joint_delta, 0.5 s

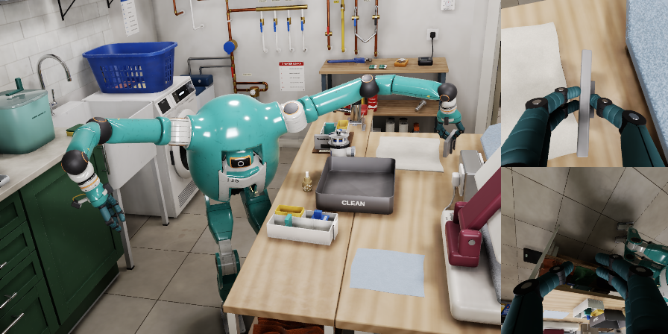R joints 139 95 -112 65 -50 92 -1, 525 -484 145, 0 34 -94, -100 6 2, 32, tips 0 -25 145, 12 24 147, -12 25 147. L joints 93 115 -87 49 -87 84 0, 263 849 110, -28 34 -90, 75 66 2, 10, tips 0 14 145, 12 -13 146, -12 -13 146. Torso joints 348. Base. Camera 1934 -358 899, -89 19 -41, 25 97 -8

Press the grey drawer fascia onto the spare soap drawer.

R498500499500501498499501t500500500i500500500m500500500 L604610580824408573511490t500479490i500515494m500517492 T501 B500500500
